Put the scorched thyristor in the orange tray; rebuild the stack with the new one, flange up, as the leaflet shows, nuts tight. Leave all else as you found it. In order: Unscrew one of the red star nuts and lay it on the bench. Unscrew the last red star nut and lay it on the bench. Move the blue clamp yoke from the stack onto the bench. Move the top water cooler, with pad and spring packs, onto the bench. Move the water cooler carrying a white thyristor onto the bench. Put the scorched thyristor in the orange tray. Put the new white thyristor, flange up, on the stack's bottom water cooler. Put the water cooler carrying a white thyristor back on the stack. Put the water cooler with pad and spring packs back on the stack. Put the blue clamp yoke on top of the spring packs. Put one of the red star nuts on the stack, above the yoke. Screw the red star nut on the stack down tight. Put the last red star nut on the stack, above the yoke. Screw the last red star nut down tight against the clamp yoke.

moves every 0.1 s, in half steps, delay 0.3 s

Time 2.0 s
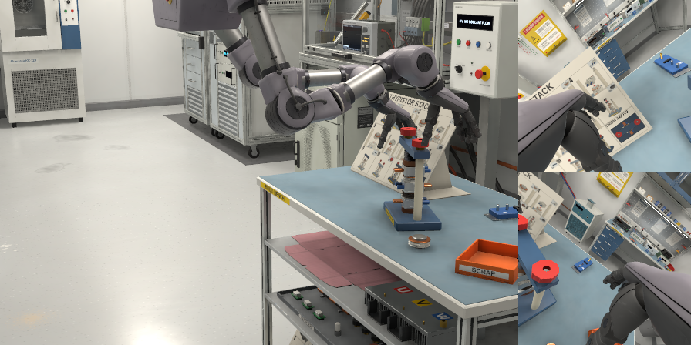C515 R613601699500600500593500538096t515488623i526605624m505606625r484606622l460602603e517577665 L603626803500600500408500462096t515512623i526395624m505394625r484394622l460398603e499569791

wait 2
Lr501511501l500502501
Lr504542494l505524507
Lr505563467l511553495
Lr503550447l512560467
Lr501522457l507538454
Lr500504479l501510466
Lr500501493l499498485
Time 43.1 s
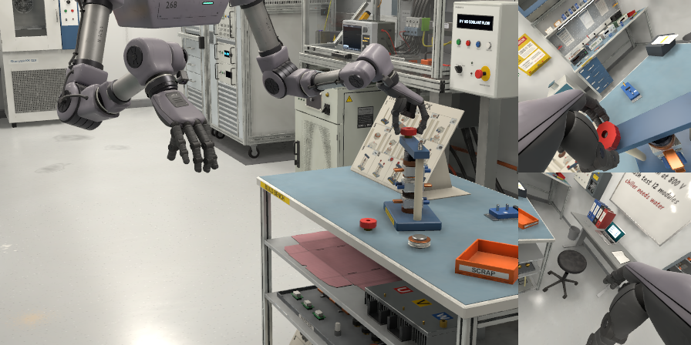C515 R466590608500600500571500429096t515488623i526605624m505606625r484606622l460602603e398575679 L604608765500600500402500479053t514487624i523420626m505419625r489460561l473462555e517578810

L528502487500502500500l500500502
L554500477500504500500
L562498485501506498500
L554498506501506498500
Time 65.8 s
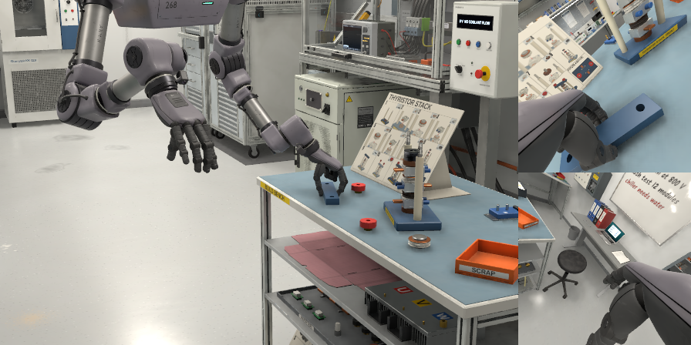C515 R466590608500600500571500429096t515488623i526605624m505606625r484606622l460602603e398575679 L553665806500600499400500498034t514478624i523429625m505429625r488458556l472461552e474568843

Lt500499500i500499500m500499500r500501500l500501500
Lt500500499r500501501l500501501
Lt500500499i500499500m500499500
Lt500500499i500499500m500499500
Lt500501500i500498500m500498500
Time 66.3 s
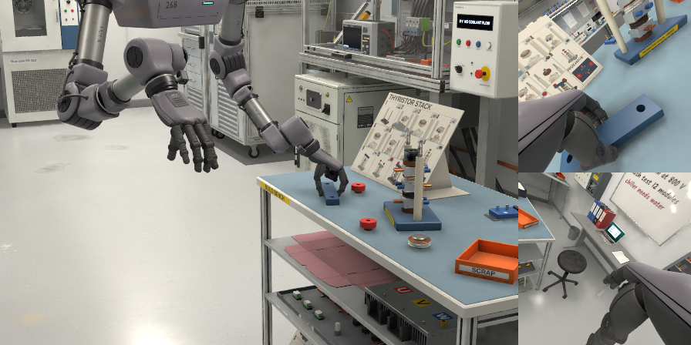C515 R466590608500600500571500429096t515488623i526605624m505606625r484606622l460602603e398575679 L553665806500600499400500498037t514480624i523428625m505428625r488458556l472461551e475568843

Lt500505500i501494500m500494500r500500501l500500501
Lt501508501i501490500m500490500r500501505l500501504
Lt501505501i501493500m500491500r500502506l500501505
L500500500t501500500i500499500r500502506l500501505
L500492500t500501500i500498500m500494500r500501505l500501504
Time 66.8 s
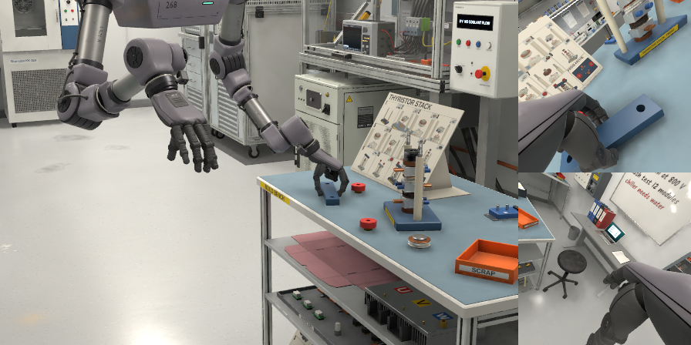C515 R466590608500600500571500429096t515488623i526605624m505606625r484606622l460602603e398575679 L553665806500600499400500498045t514484624i523424625m505424625r488458557l472461552e475568843

L499482502m500497500r500500503
L503458497500504500500i500498500m500501500
L507430489500508500500t500502500
L515414475498516499500t500504500i500497500m500499500
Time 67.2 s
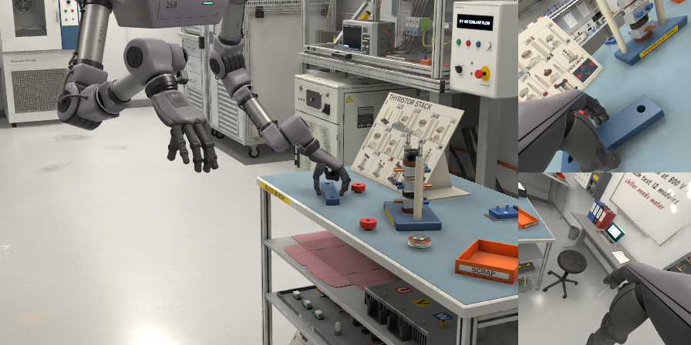C515 R466590608500600500571500429096t515488623i526605624m505606625r484606622l460602603e398575679 L553663806500600499400500498057t515488624i524418625m505414625r489460565l473463559e474567844

L521410460496524501500t500503500m500498500
L526408447496530501500i500498500
L527410445496532501500
L529412445496534501500
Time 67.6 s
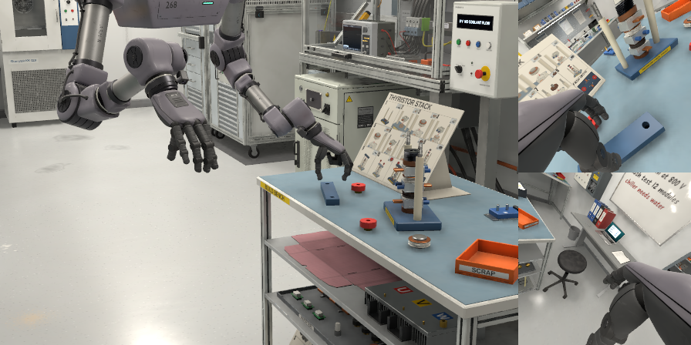C515 R466590608500600500571500429096t515488623i526605624m505606625r484606622l460602603e398575679 L556646801500600498400500510061t515491624i524415625m505415625r489460566l473463559e476560852

L531412446495534503500
L532414440493536502500
L535418439493538502500
L542428434495542505500
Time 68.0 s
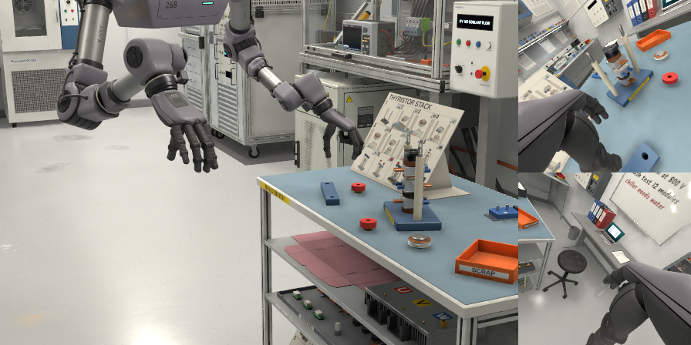C515 R466590608500600500571500429096t515488623i526605624m505606625r484606622l460602603e398575679 L561629791499600495405500531062t515491624i524415625m505414625r489460566l473463559e485555858

L554436427495548505500
L561452423492552506500
L568466423494554507500
L576480423494556507500
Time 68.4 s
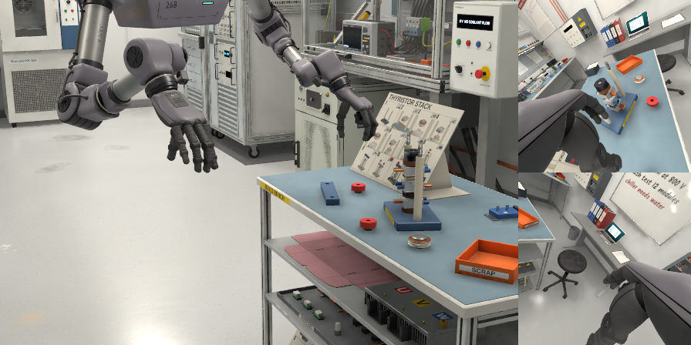C515 R466590608500600500571500429096t515488623i526605624m505606625r484606622l460602603e398575679 L570611775493599492421500561062t515491624i524415625m505414625r489460566l473463559e516541863

L577494421494560509500
L580502422496562509500
L583508429496560509500
L585516444496554509500
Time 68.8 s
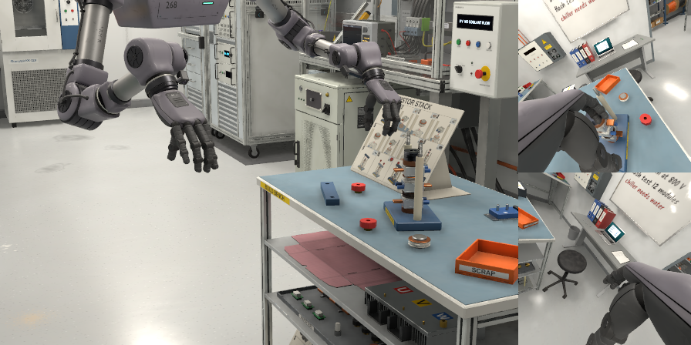C515 R466590608500600500571500429096t515488623i526605624m505606625r484606622l460602603e398575679 L586607759484599493453499588062t515491624i524415625m505414625r489460566l473463559e530552846

L584524462497546505500
L564526484499532502500
L542522499501518502500
L521516506
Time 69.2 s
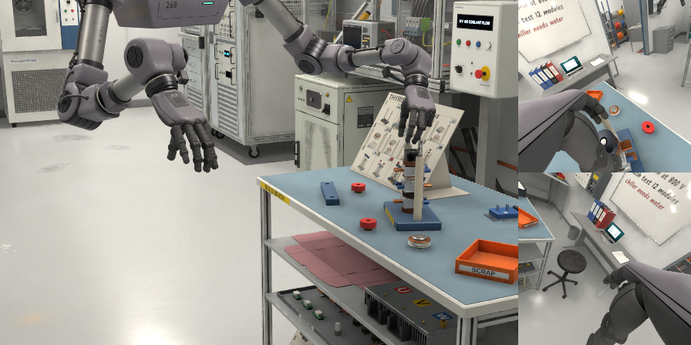C515 R466590608500600500571500429096t515488623i526605624m505606625r484606622l460602603e398575679 L603610747476597497490500600062t515491624i524415625m505414625r489460566l473463559e544561811

L509506504
hold
L501500502501500498500
hold
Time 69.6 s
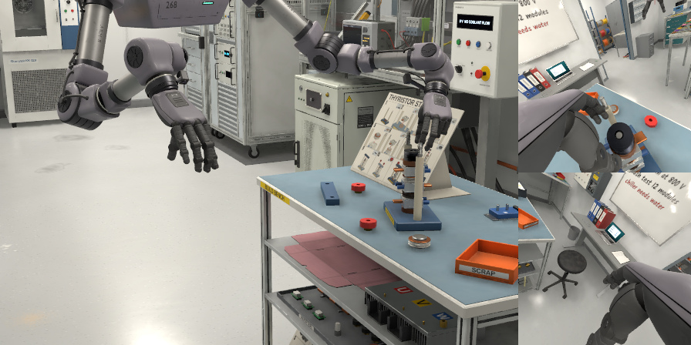C515 R466590608500600500571500429096t515488623i526605624m505606625r484606622l460602603e398575679 L609613747474597499499500600062t515491624i524415625m505414625r489460566l473463559e549558801

hold
L496512499
L492526500
L488542499
L487550501
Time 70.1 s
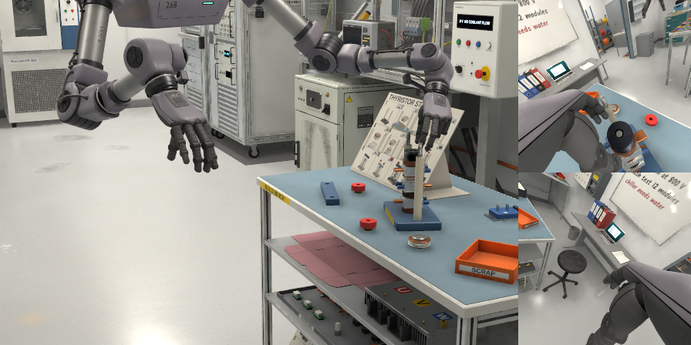C515 R466590608500600500571500429096t515488623i526605624m505606625r484606622l460602603e398575679 L609614747475597500499500600062t515491624i524415625m505414625r489460566l473463559e549559801

L485554500
L485554500
L488542499
L492530498
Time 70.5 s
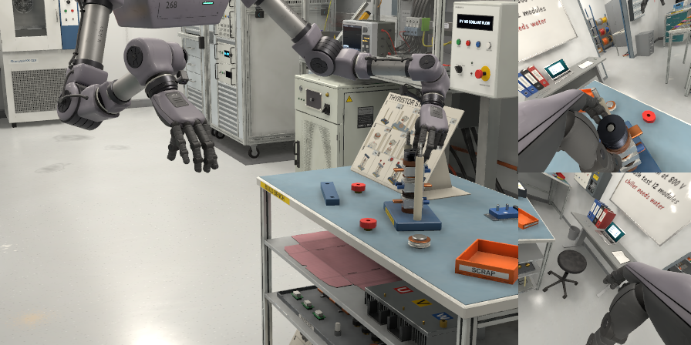C515 R466590608500600500571500429096t515488623i526605624m505606625r484606622l460602603e398575679 L606624747475597500499500600062t515491624i524415625m505414625r489460566l473463559e547561799

L496518501
hold
hold
Lt500498500i500502500m500502500
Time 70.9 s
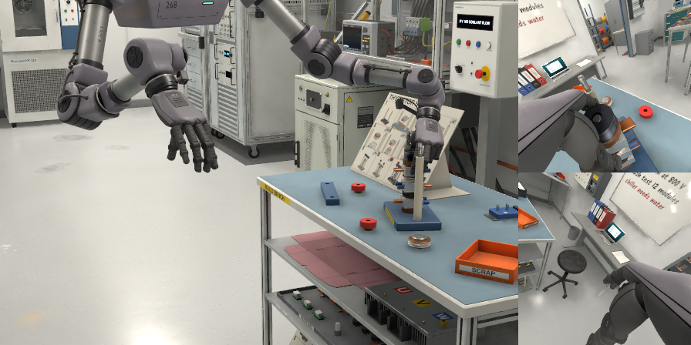C515 R466590608500600500571500429096t515488623i526605624m505606625r484606622l460602603e398575679 L604631747475597500499500600062t515491624i524415625m505414625r489460566l473463559e546562797

Lt500495500i500505500m500505500
Lt500495500
Lt500495500i500505500m500505500
Lt500496500i500505500m500505500
Lt500496500i500500499m500501500
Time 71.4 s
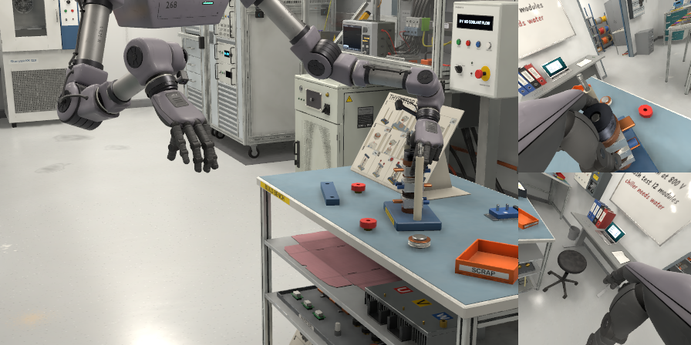C515 R466590608500600500571500429096t515488623i526605624m505606625r484606622l460602603e398575679 L604631747475597500499500600054t515488624i524419625m505418625r489460566l473463559e546562796

Lt500501500i500501500
Lt501489499i500506500m500506499r500500499l500500499
Lt502478496i499513499m500512497r500500497l500500498
Lt502469492i499517497m500516496l500500497
Lr500500497
Lt503469492i499518497m500517496r500500497l500500498
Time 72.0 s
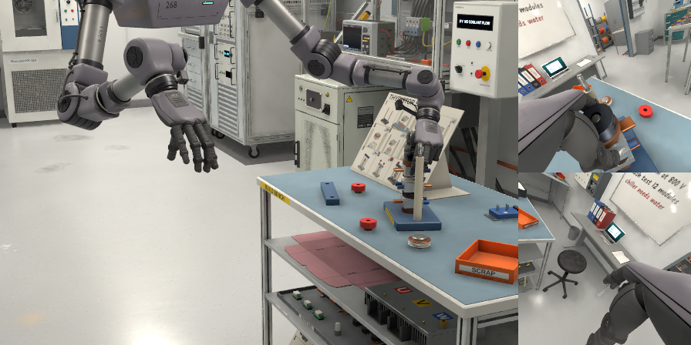C515 R466590608500600500571500429096t515488623i526605624m505606625r484606622l460602603e398575679 L604631747475597500499500600048t515484624i523421626m505421625r489460565l473463559e546562796

Ll500500498
Lr500500497l500500498
Lt503469491r500499497l500500498
L500498500
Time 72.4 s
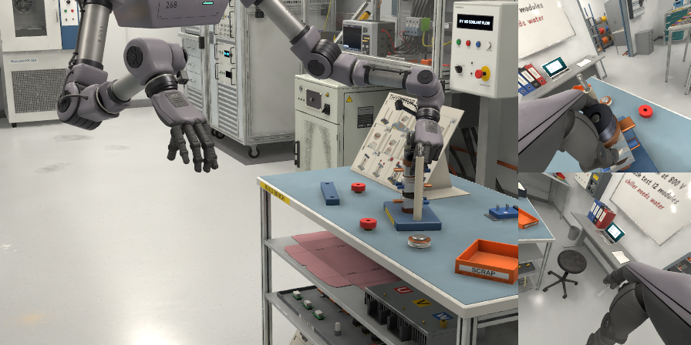C515 R466590608500600500571500429096t515488623i526605624m505606625r484606622l460602603e398575679 L604631747475597500499500600046t514483624i523422625m505421625r489460561l473463556e546562796

L500488500r500499498l500499498
L498476501
L485470500
L469474498t504469491r500499499l500499499
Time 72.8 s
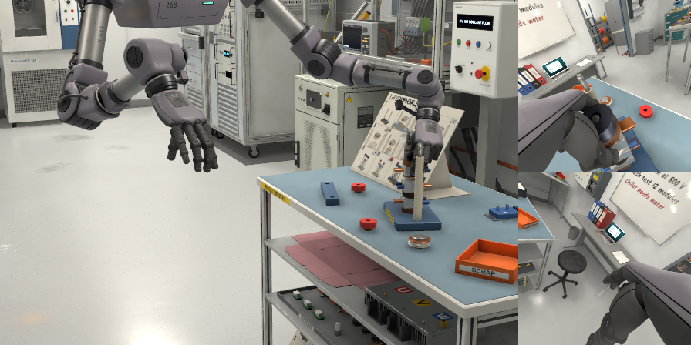C515 R466590608500600500571500429096t515488623i526605624m505606625r484606622l460602603e398575679 L604631747475597500498500600046t514483624i523422625m505421625r488459558l473463553e546562797

L441480497
L422488498
L411500508
L412510518500498500500t505469492r500499500l500499499
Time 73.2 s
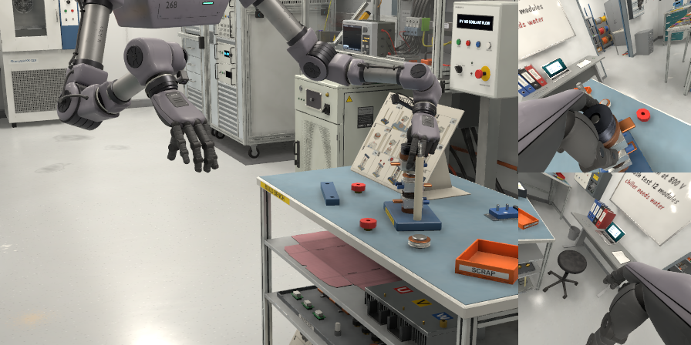C515 R466590608500600500571500429096t515488623i526605624m505606625r484606622l460602603e398575679 L599626747475597500498500600046t514483624i523422626m505422626r488458556l473461552e540566806

L427524541500494500500
L444540564498490501500
L463550577498488501500
L478554585500488500500
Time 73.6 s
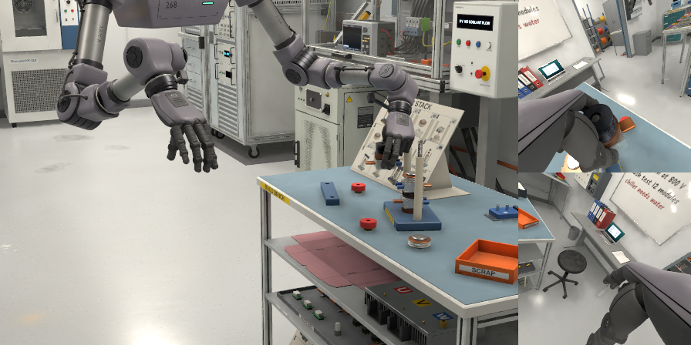C515 R466590608500600500571500429096t515488623i526605624m505606625r484606622l460602603e398575679 L580627750476597500497499600046t515483624i523422626m505422626r488457556l472460551e527570822

L492556587500488500500
L504556588500488500500
L519554586500488500500
L528554582500488500500
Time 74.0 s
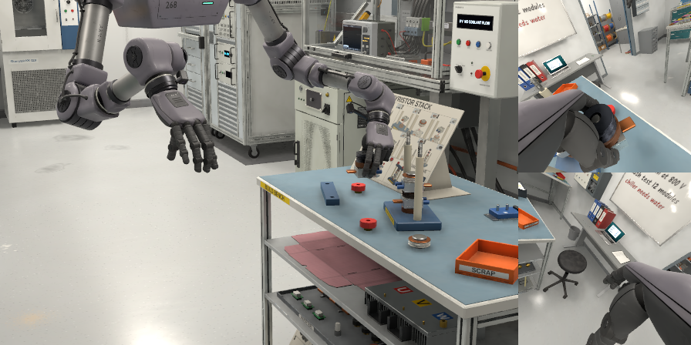C515 R466590608500600500571500429096t515488623i526605624m505606625r484606622l460602603e398575679 L573639766476597497489500599046t515483624i523422626m505422626r488457556l472460551e522565837

L531558572500490500500
L528562559500492500500
L518554536500494500500
L509544515
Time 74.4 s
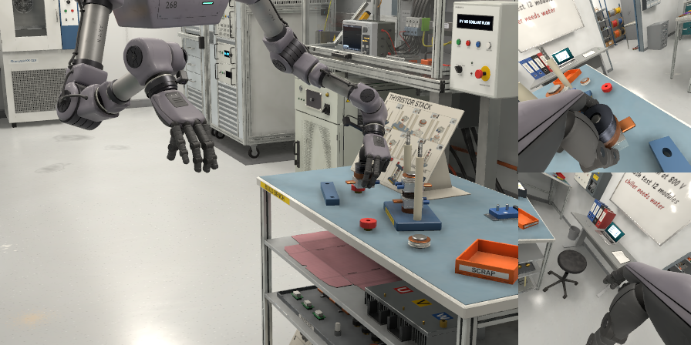C515 R466590608500600500571500429096t515488623i526605624m505606625r484606622l460602603e398575679 L576650782476597495481500598046t515483624i523422626m505422626r488457556l472460551e523562839

L503526503
L502512501
L502504501
hold
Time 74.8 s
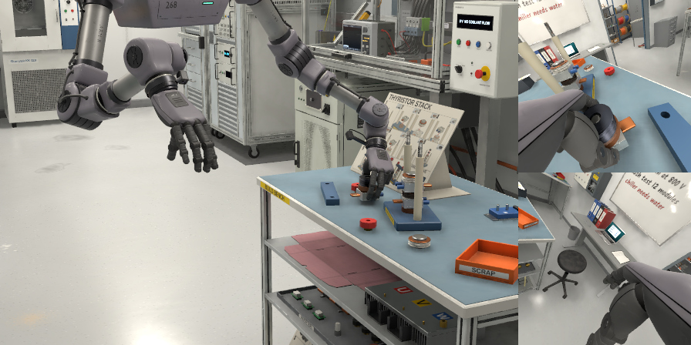C515 R466590608500600500571500429096t515488623i526605624m505606625r484606622l460602603e398575679 L580662791476597493476501597046t515483624i523422626m505422626r488457556l472460551e527565831

hold
L499500502t503468491i499516497m500515496
hold
hold
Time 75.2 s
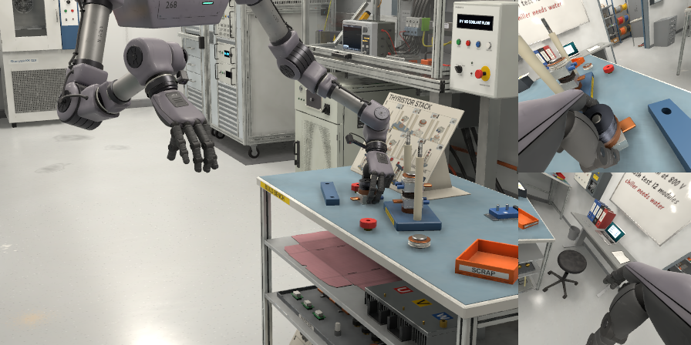C515 R466590608500600500571500429096t515488623i526605624m505606625r484606622l460602603e398575679 L580664791476597494477501597046t515483624i523422626m505423625r488457556l472460551e528566829

L500498500500500500500
hold
hold
hold
hold
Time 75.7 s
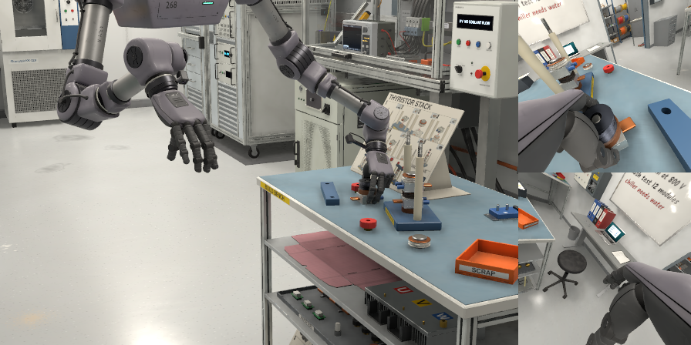C515 R466590608500600500571500429096t515488623i526605624m505606625r484606622l460602603e398575679 L580664791476597493477501597046t515483624i523422626m505422625r488457556l472460551e527566829

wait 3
Lt502469492m500515496
L500500500t501485498i500508499m500507499
Lt501500500i500499500m500500501
Lt501500500m500499500
Lt501500500i500499500
Li500499500m500499500
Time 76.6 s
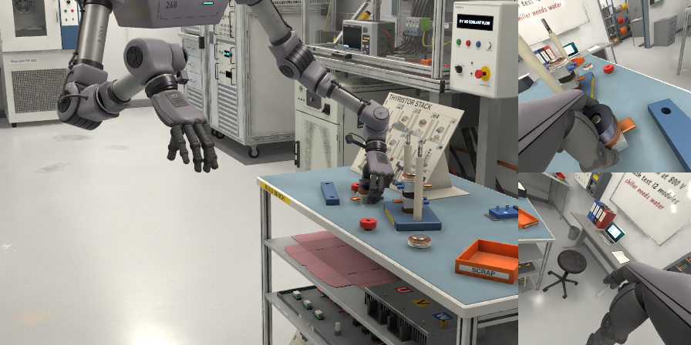C515 R466590608500600500571500429096t515488623i526605624m505606625r484606622l460602603e398575679 L580664791476597493477501597047t514484625i523422626m505422625r488457556l472460551e527566829

Lt500501500i500498500m500498500
Lt500504499i500495500m500494500r500500501l500500501
Lt500508499i501493500m500490500r500502505l500501504
Lt500506500m500490500r500501505
Lt500502501i500499500m500492500r500501505l500501505
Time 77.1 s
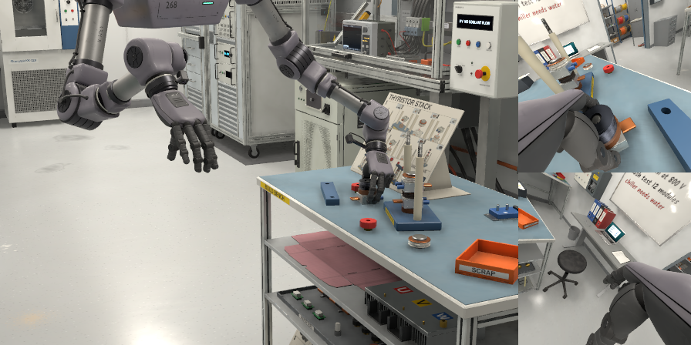C515 R466590608500600500571500429096t515488623i526605624m505606625r484606622l460602603e398575679 L580664791476597493477501597053t515488624i524419626m505419625r488457556l472460551e527566829

Lr500501505l500501504
Lt500499500i500501500l500501504
L502492501r500501503l500501503
L506482502502500501500m500501500
